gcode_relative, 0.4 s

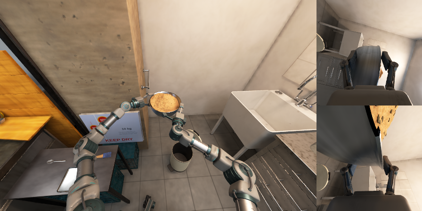R 690 75 1065, 99 11 -12, 14 -19 97, 67. L 731 300 1066, 80 -59 -10, 20 11 97, 67. Base. Camera 137 30 1591, 69 26 -68, 35 -94 0

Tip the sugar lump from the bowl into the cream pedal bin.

T1 G91 G1 X-0.6 Y1.2 Z0.3 A0.0 B0.0 C0.0 S58.0
T2 G91 G1 X-0.6 Y1.2 Z0.1 A0.0 B0.0 C0.0 S57.5
M100 (base) 9.3 -5.8 0.4
